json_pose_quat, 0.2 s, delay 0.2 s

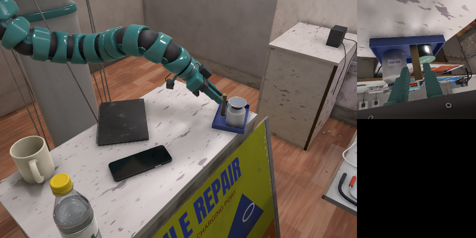R 644 283 873, 45 56 -70, -78 63 0, 24. Camera 1159 -260 1363, -63 47 -62, 61 80 -1
{"arm": {"position": [0.644, 0.283, 0.873], "rotation": [0.351, -0.398, 0.831, 0.169], "gripper": 0.024}}

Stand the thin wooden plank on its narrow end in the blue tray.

{"arm": {"position": [0.634, 0.268, 0.932], "rotation": [0.354, -0.399, 0.830, 0.167], "gripper": 0.064}}
